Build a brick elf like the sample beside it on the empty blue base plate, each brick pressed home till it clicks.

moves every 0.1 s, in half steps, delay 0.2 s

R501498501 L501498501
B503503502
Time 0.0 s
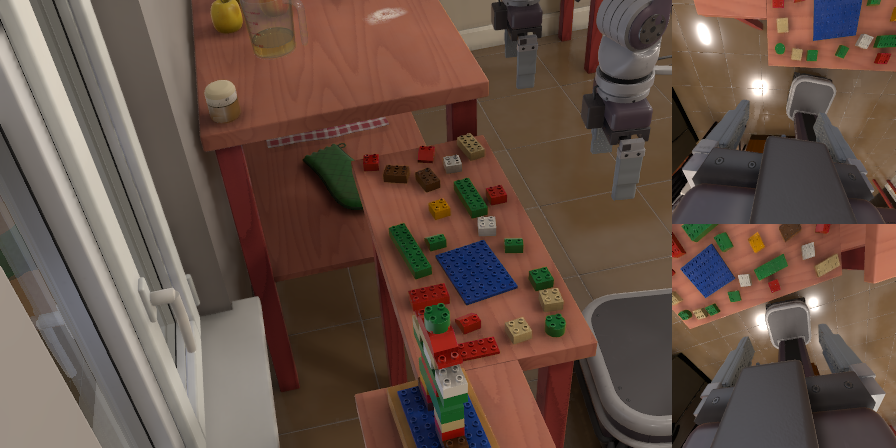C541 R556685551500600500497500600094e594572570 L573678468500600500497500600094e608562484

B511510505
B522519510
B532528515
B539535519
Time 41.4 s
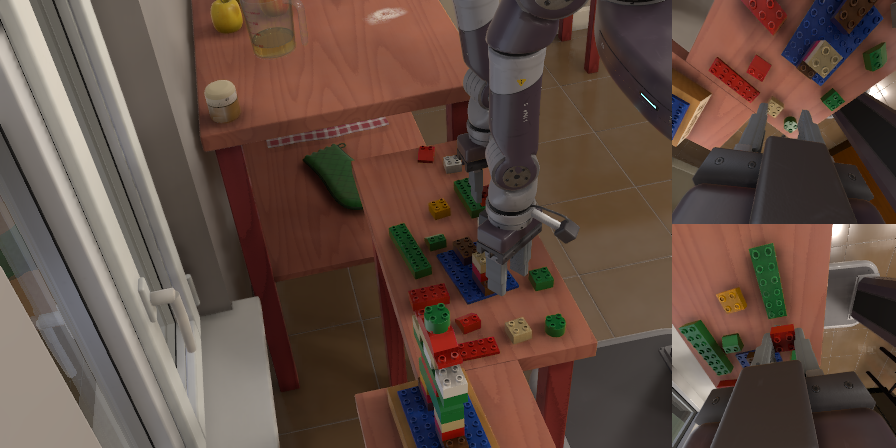C541 R538735525500600501597500526030e540608525 L540728465500600500567500575045e550602466

R463504420499492501500 L521500440500462500500e496500442
R469510433499492501500 L523500442500460500500e501502442
R481514455 L523498442500462500500
R492516480500498500500 L521498440500462500500
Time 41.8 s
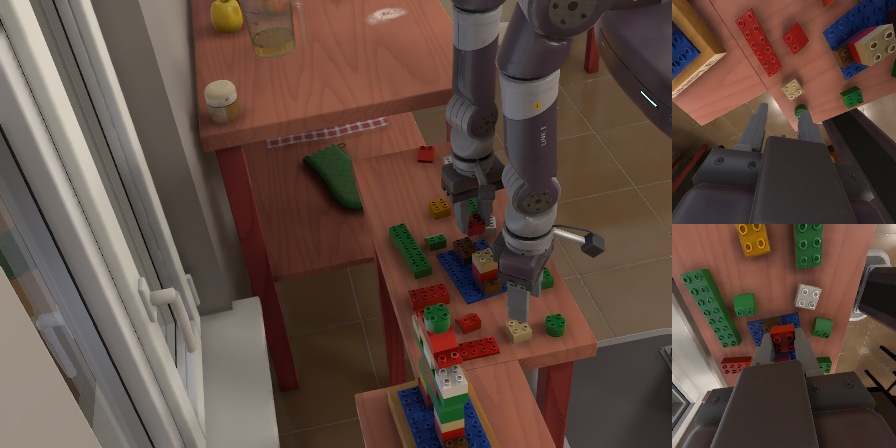C541 R530736508500600500595500532030e543611516 L544728452500600500542500591045e549601453

R499514496 L520500441499462501500
L520500441497462500500
R501500501 L520500441499462499500
L520502441500462500500
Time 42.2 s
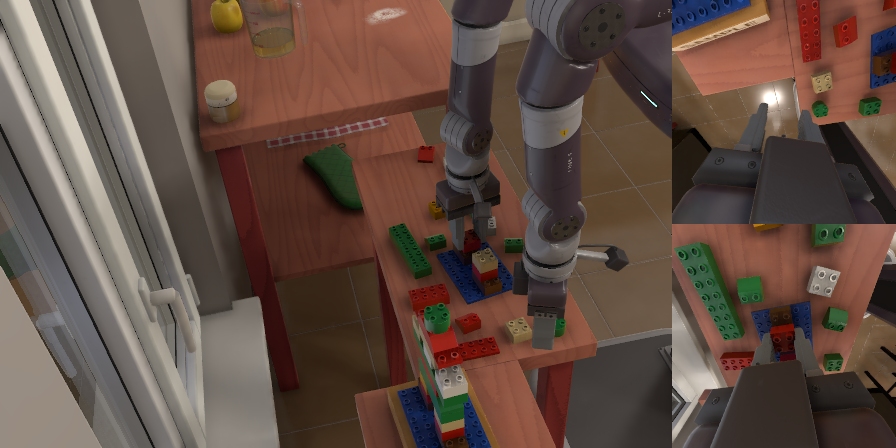C541 R529739505500600500595500533030e543614515 L549728438500600500514500599045e553601440

L518508448500466500500
L513514461500470500500
L507514475499478501500
L502514490497486500500
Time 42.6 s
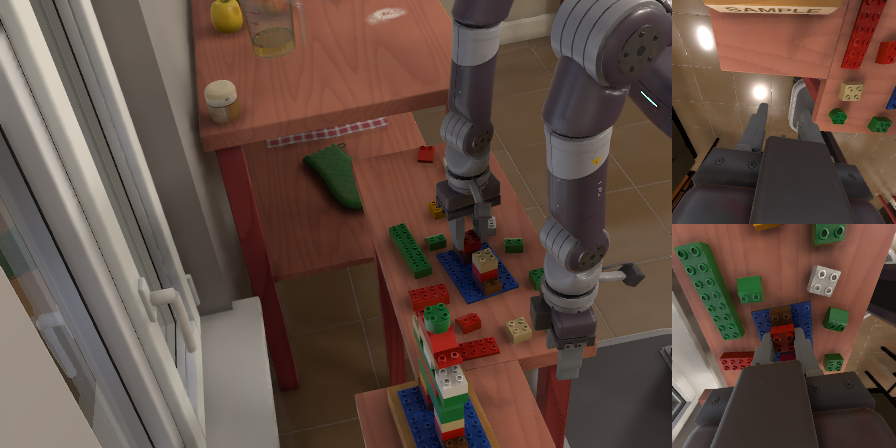C541 R529739505500600500595500533030e543614515 L552730427500600501488499599045e556603429

L500508500499492499500
hold
hold
hold
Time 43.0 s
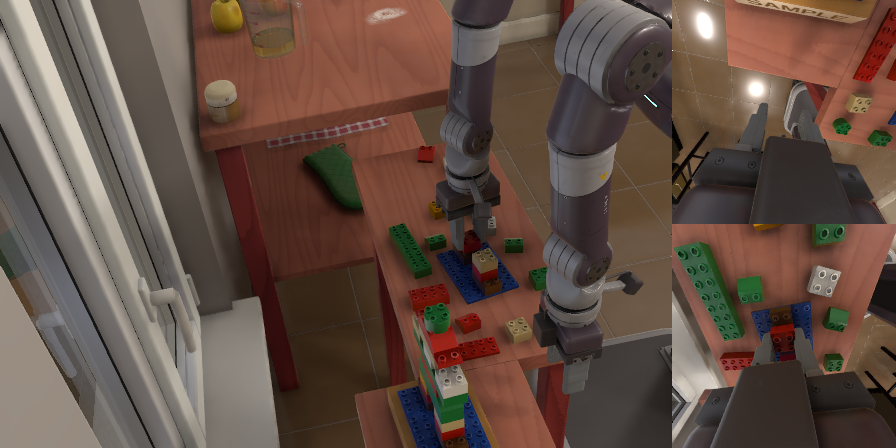C541 R529739505500600500595500533030e543614515 L552733425500600500481500598045e556606428

hold
hold
L501498504
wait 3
R501502501
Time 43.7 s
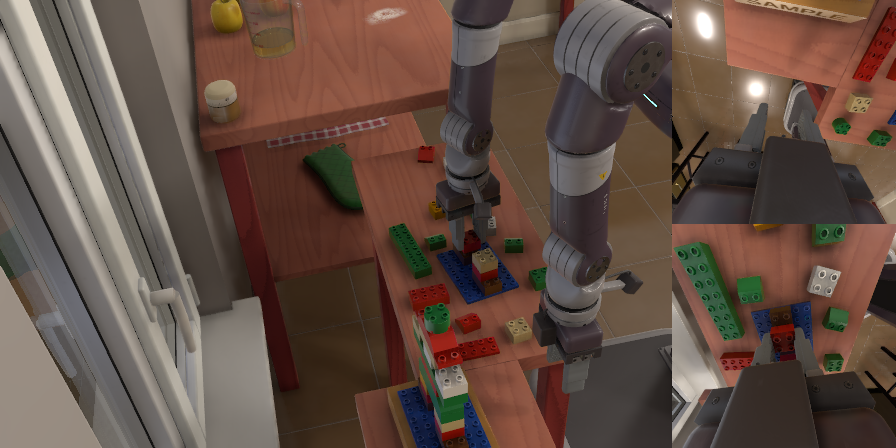C541 R529739505500600500595500533030e543614515 L552733425500600500481500598045e556606429

R501508501
R501508501
R500506500
R501510501
R503512503
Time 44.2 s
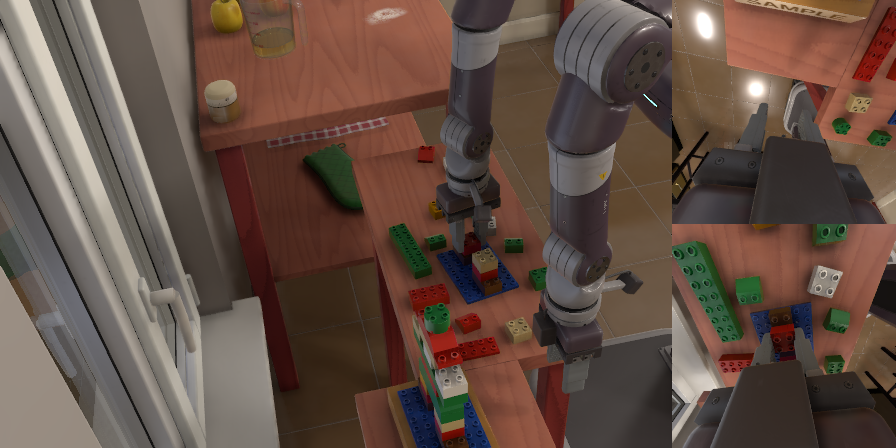C541 R529741505500600500595500533030e542616514 L552733425500600500481500598045e556606429

R503518503
R503524503
R503526503
R503524503 L499500501
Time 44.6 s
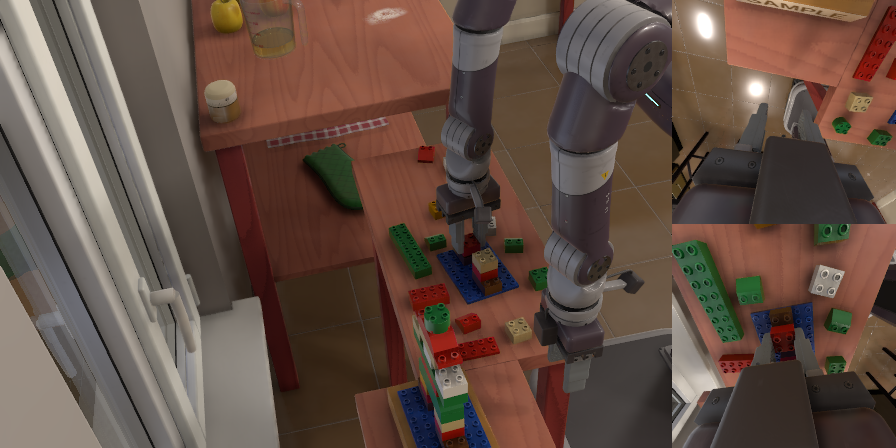C541 R529741505500600500595500533030e542616514 L553732425500600500481500598045e556606429

R503516503
R503508503
R503506503
hold
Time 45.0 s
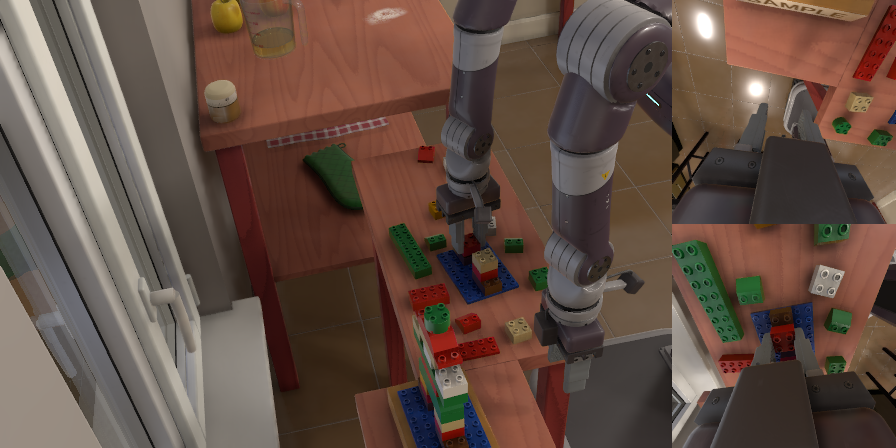C541 R529741505500600500595500533030e542616514 L553733425500600500481500598045e556606429

hold
R503502503
R503498503
R503494503
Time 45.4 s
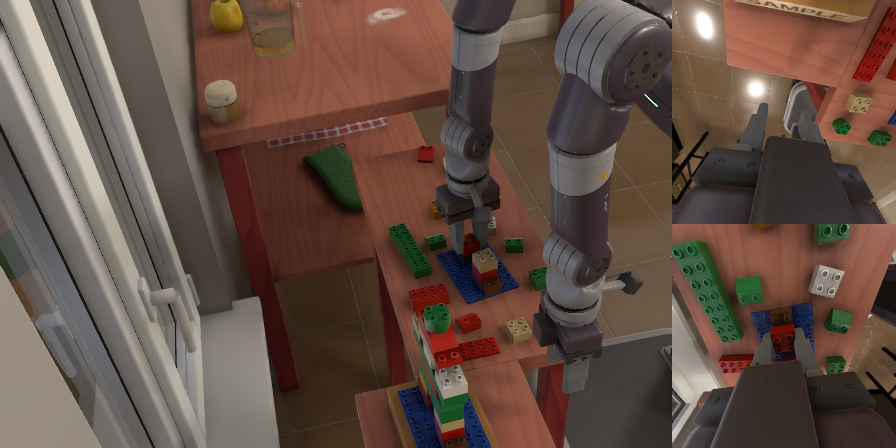C541 R529741505500600500595500533030e542616514 L553733425500600500481500598045e556606429

R501492501
R503492500
hold
hold
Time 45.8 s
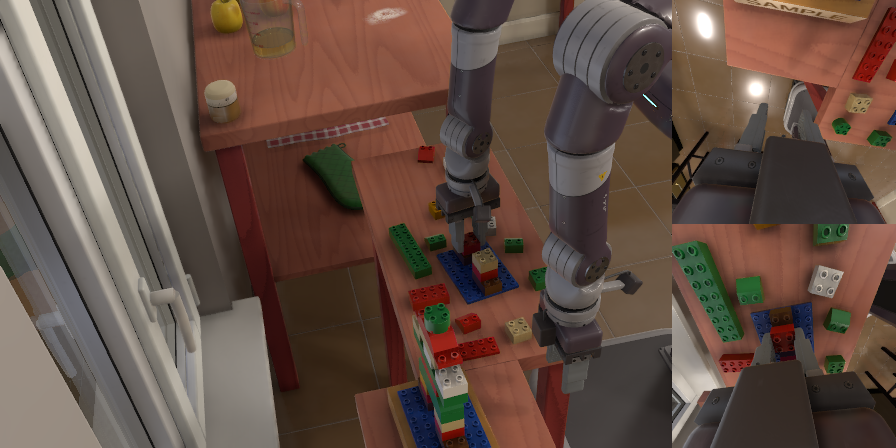C541 R529740505500600500595500533030e543615514 L552733425500600500481500598045e556606429

hold
hold
hold
R501500504
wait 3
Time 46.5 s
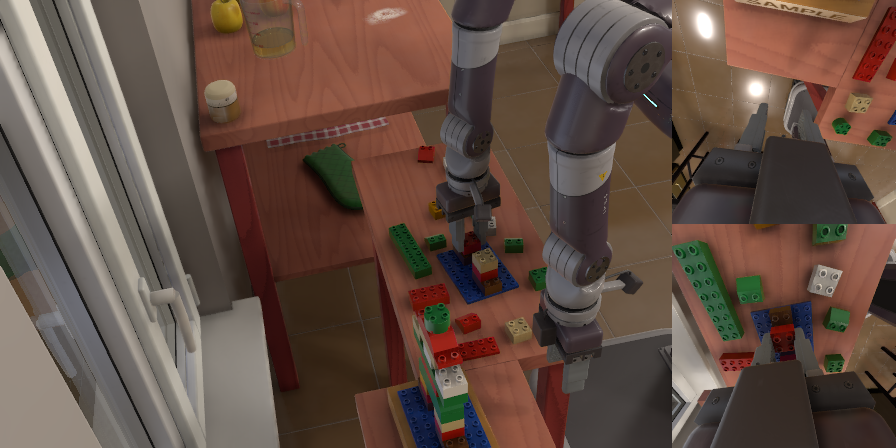C541 R529740505500600500595500533030e543615514 L552733425500600500481500598045e556606429

R501500501
R501502501
R501504501
R501506501
R501508501
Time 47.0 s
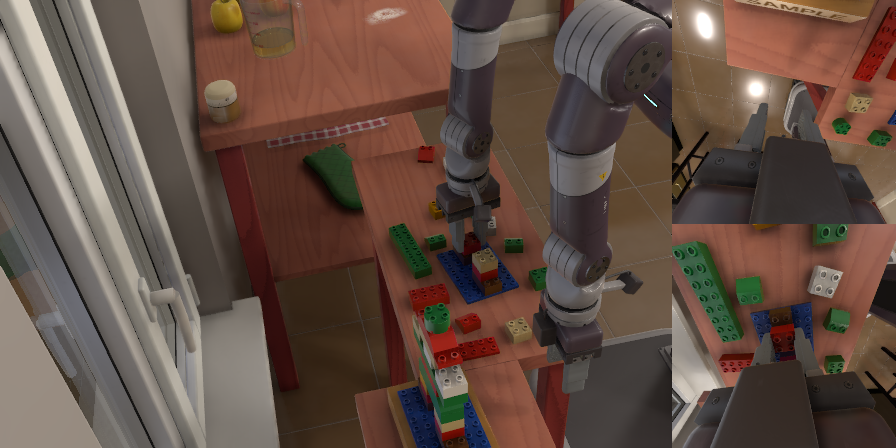C541 R529741505500600500595500533030e542615514 L552733425500600500481500598045e556606429

R503512503
R503516503
R503516503
R503518503
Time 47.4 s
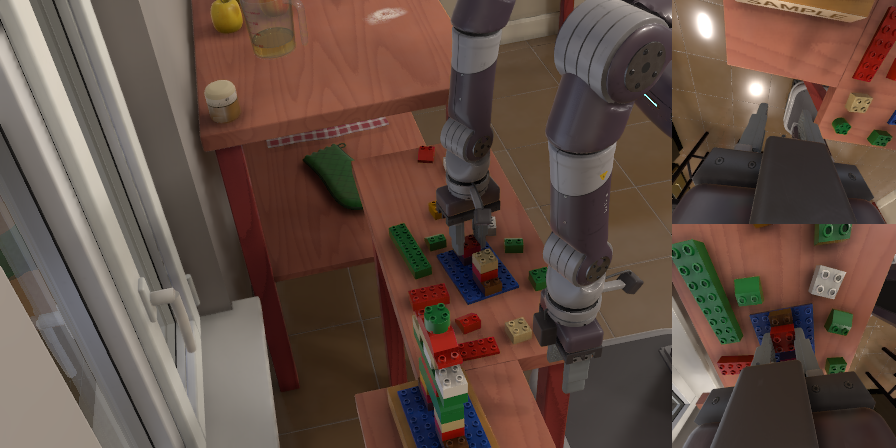C541 R529742505500600500594500533030e542617514 L553733425500600500481500598045e556606429

R503516503500500500500
R503508503
R503500503
R503498503
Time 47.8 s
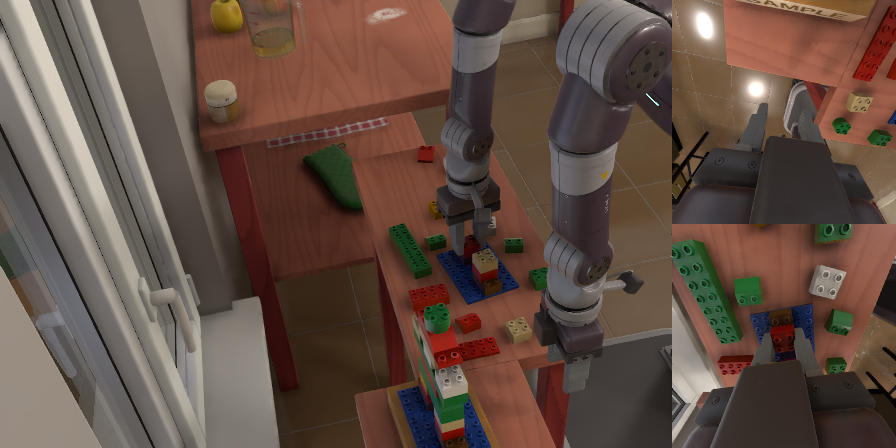C541 R529742505500600500595500533030e542617514 L553733425500600500481500598045e556606429

hold
hold
hold
hold
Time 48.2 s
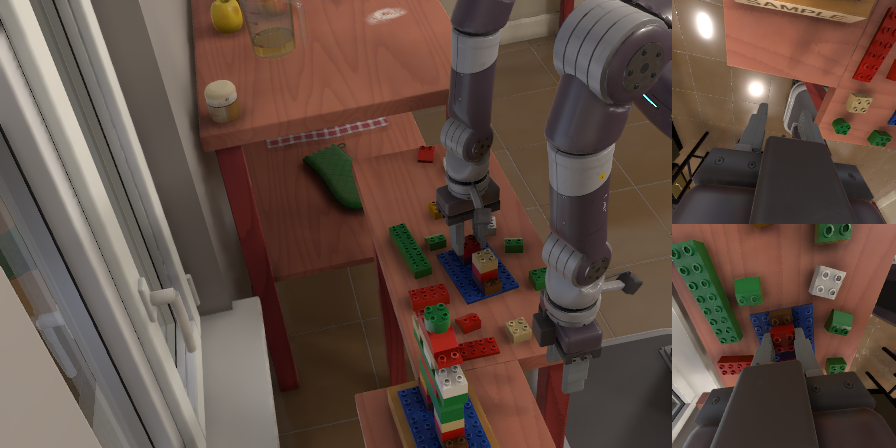C541 R529742505500600500595500533030e542617514 L552733425500600500481500598045e556606429

R501498501500500500515
hold
hold
hold
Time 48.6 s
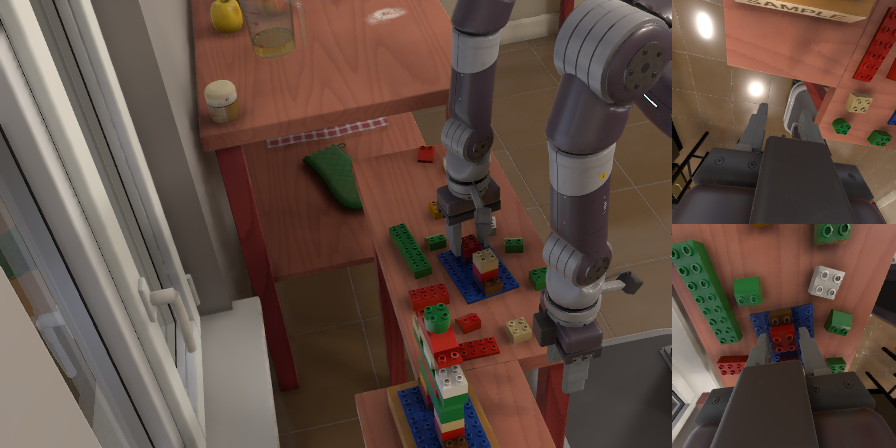C541 R529742505500600500595500533045e542616514 L552733425500600500481500598045e556606429

R501496501
R500486503
R498474510
R491466538
R483466567
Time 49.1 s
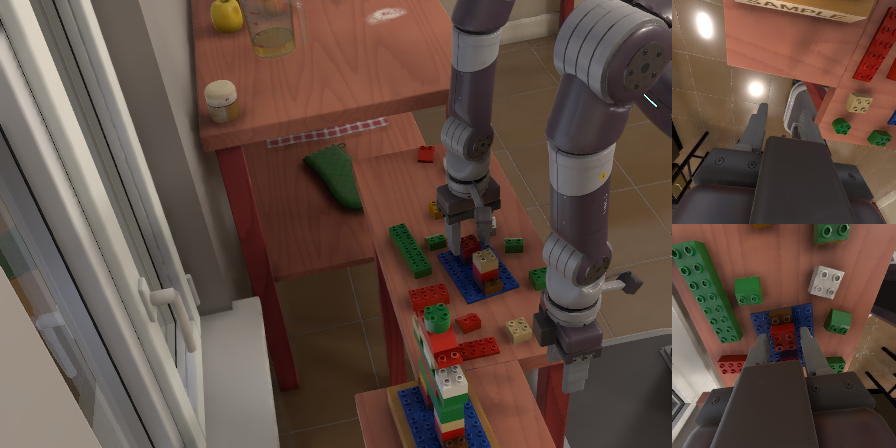C541 R529741505500600500595500533045e542615514 L552733425500600500481500598045e556606429

R476476587
R474490596
R474500596
R476506592
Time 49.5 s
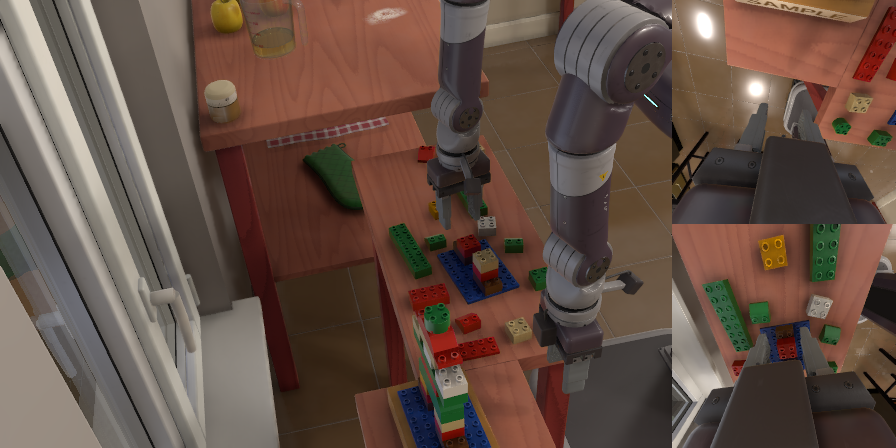C541 R525734519500600500594500533045e537608528 L552733425500600500481500598045e556606429

R481518574
R488530552
R494530527
R500522508
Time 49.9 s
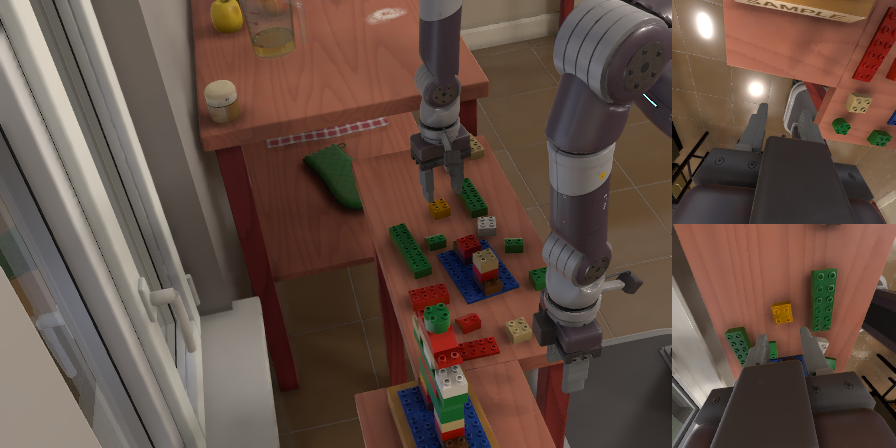C541 R520736535500600500595500533045e533610539 L552733426500600500481500598045e556606429

R501510501
hold
hold
R501510501
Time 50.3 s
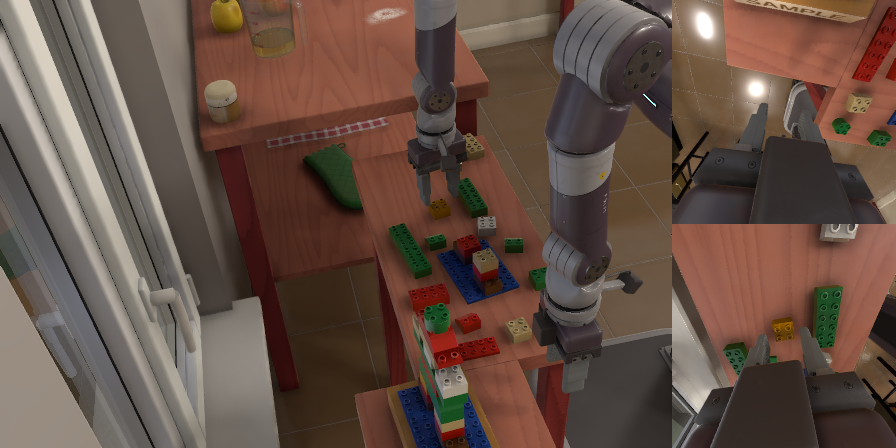C541 R519741539500600500595500533045e531615541 L552733425500600500481500598045e556606429

R500520500
R500524500
R503524500
R503520500
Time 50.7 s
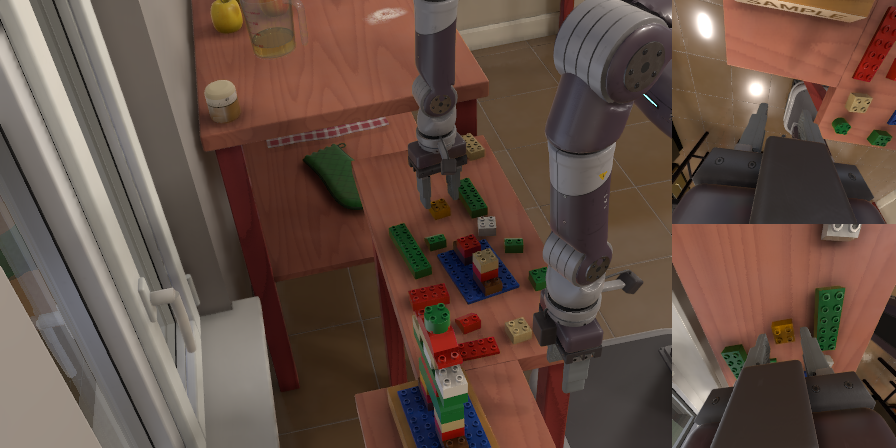C541 R519744539500600500595500533045e531617541 L552733426500600500481500598045e556606429

R501514501
hold
R501502501
R501500501499500501460
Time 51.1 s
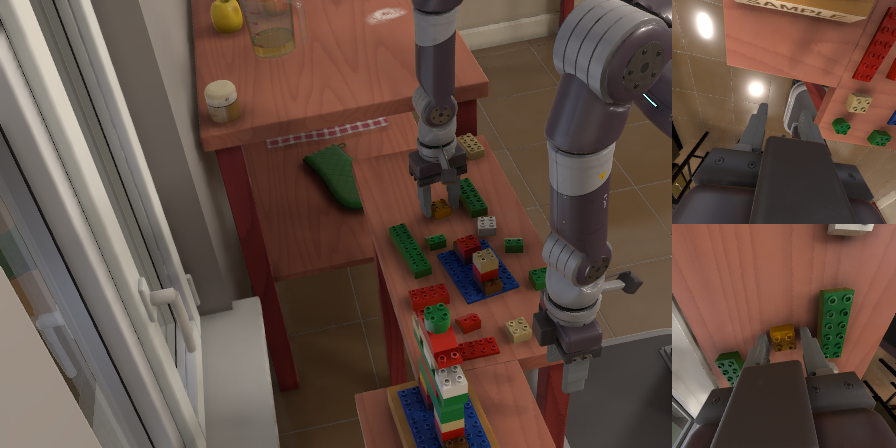C541 R519748539500600500595500533045e531622541 L552733426500600500481500598045e556606429

R501498501500500500460
R501498501500500500469
hold
R503496500
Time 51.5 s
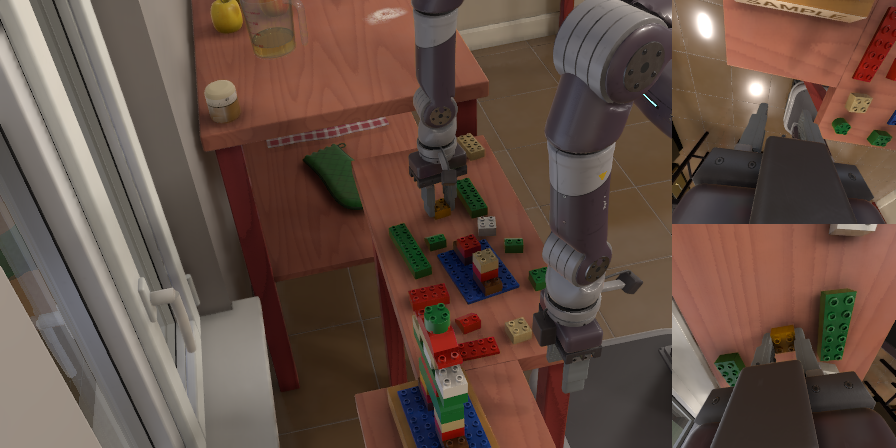C541 R519748539500600500595500533030e531622541 L552733426500600500481500598045e556606429

R501486499
R503472492
R511460468
R521454443
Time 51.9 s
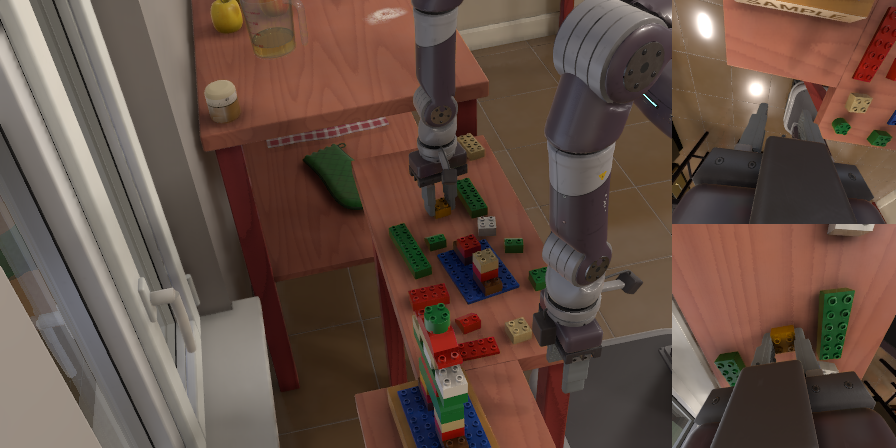C541 R519747538500600500595500533030e531621541 L552733426500600500481500598045e556606429

R525458423
R527462413
R528468412
R527472416
